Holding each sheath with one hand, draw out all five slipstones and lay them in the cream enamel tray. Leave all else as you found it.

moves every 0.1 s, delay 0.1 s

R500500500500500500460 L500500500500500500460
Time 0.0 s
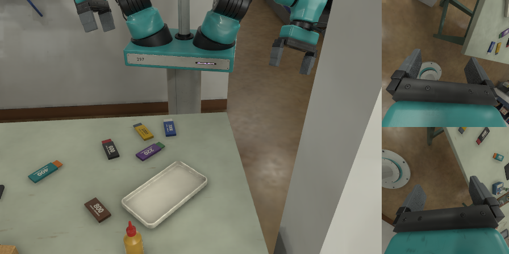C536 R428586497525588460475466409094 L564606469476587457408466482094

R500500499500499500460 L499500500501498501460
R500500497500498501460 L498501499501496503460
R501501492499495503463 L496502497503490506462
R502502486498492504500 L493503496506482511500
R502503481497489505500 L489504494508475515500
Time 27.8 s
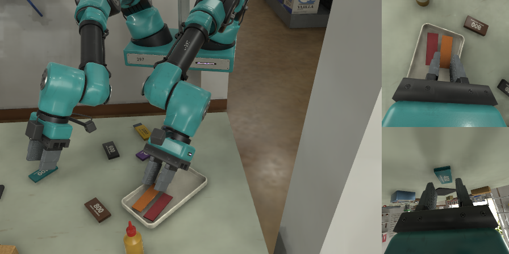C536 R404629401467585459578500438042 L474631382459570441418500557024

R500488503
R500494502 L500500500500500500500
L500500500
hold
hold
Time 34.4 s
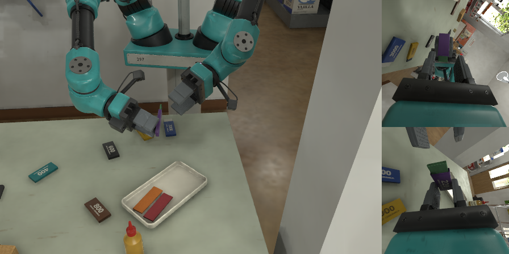C536 R473619419588526461501415447028 L484610432430538440495413451042

L500500503502498502500
L500500501
R500500500 L500500500500500500500
L500500500
hold
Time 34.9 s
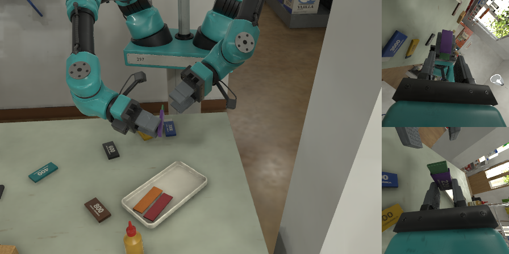C536 R474619419589523460498415448028 L484610433431539439498415448042

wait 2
L498501499
L496502497
L493504494
L491505491
L491505491
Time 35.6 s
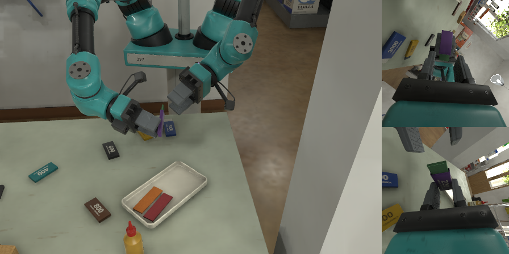C536 R474619419589523460498415448028 L483611431431538439498415448042

L493504493
L496503496
L498501498
hold
hold
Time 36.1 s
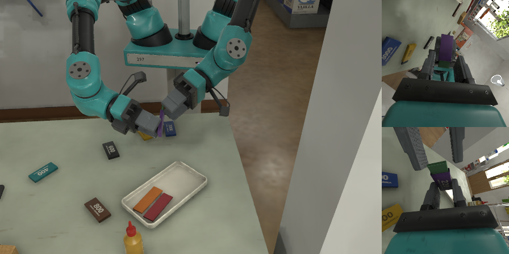C536 R474619419589523460498415448028 L480613428431539439498415448042

L500500500501501500460
L500500500501501500460
L500500500500500500460
L500500500500500500467
L500500500500500500500
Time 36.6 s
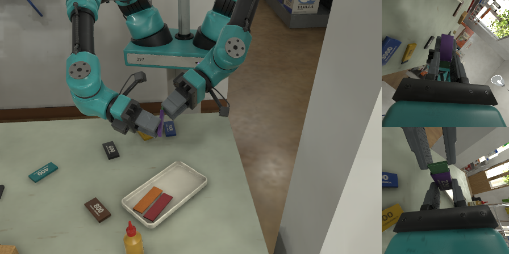C536 R474619419589523460498415448028 L480613428430539440498415447024

hold
hold
hold
L501497504
L501494509
L502488519
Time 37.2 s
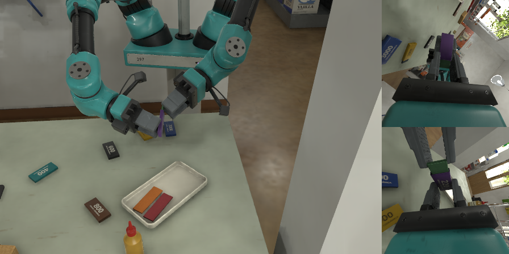C536 R474619419589523460498415448028 L480612429430539440498415447024

L503482529
L504478534
L504480533
R498500501500500501500 L503486523
R494500503501499502500 L501491513
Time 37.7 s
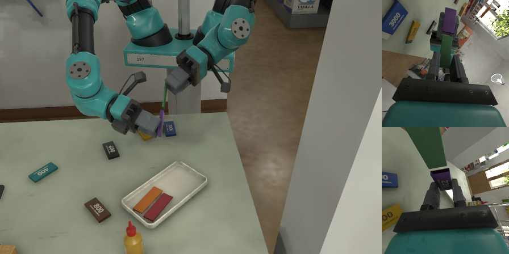C536 R474619419589523460498415448028 L481603444430539440498415447024

R483500509505498505500 L500496506
R470501517508497510500 L500499501499501499500
R457502526511496515500 L501502496496503497500
R449506532515495520500 L502504491493506494500
R445508534517495526500 L504507483488512489500
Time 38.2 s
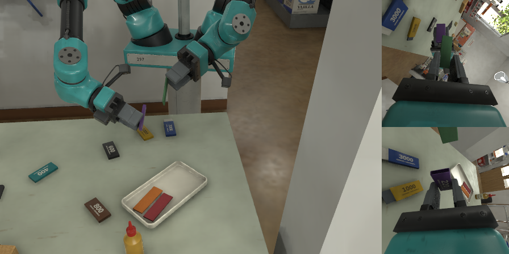C536 R458620428585543468515424437028 L482602445430539441494413451024

R447510532517495530500 L506510476482517484500
R456511523516495533500 L509512471479520480500
R465511512513496535500 L513514467477522477500
R480509498509497536500 L517515465477522475500
R494507486504498537500 L521516463477522473500
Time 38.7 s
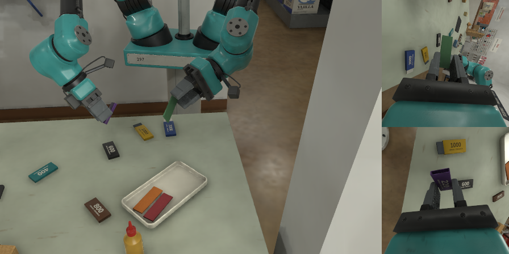C536 R434625440548588492553464423028 L487608431425545452452413493024

R515505474498498537500 L526515461478521472500
R531502465493497536500 L529513461479520472500
R546501463490496531500 L530511462481518472500
R552500467488496525500 L528508466484515475500
R549501474489497518500 L521504475488510481500
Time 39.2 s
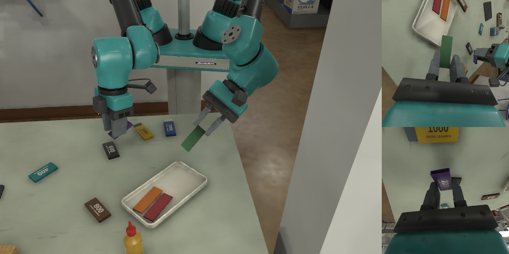C536 R447627425489598485568497427028 L501615411436564458424453545024

R542504481491497513500 L514502484493506488500
R528509487494498507500 L506500492496503494500
R517514491496499504500
R506517493
R503518495
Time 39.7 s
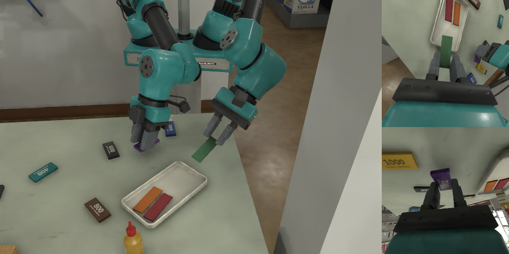C536 R463631416473592473571500429028 L507616404443570457422471555024

R501513497
R501507499
L500500500
R500501500
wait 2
R500500500500499500514
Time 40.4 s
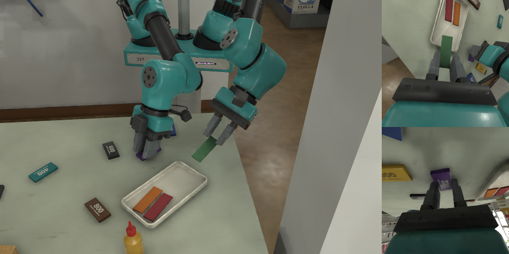C536 R464636415473592473571500430028 L507616404443570457422470555024

hold
R500500500500500500500
hold
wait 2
R500499500
R500496501
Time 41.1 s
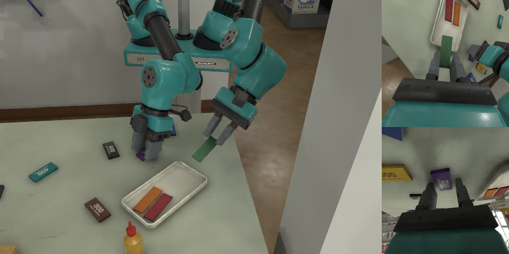C536 R464636415473592473571500430042 L507616404443570457422470555024

R499491502 L501500500
R499482504 L503501501500500499500
R498476506 L506503502500501497500
R494479508 L512507503500502493500
R489487511 L514511500499504489500
